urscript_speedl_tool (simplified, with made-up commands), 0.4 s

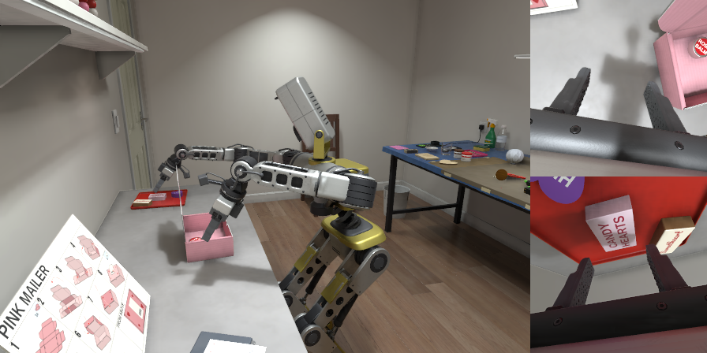R -523 527 1585, -61 79 -6, 10 0 -100, 65. L -161 430 900, -49 87 8, 17 0 99, 66. Base. Camera 1390, -1 29 96, 100 2 0

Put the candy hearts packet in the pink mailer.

right: speedl(in_tool([0.051, 0.005, 0.057, 0.01, 0.00, 0.02]), a=5)
right: rq_move(105)
left: speedl(in_tool([0.000, 0.000, 0.000, 0.00, 0.00, 0.00]), a=5)
left: rq_move(101)
set_base([0.000, 0.000, 0.000])
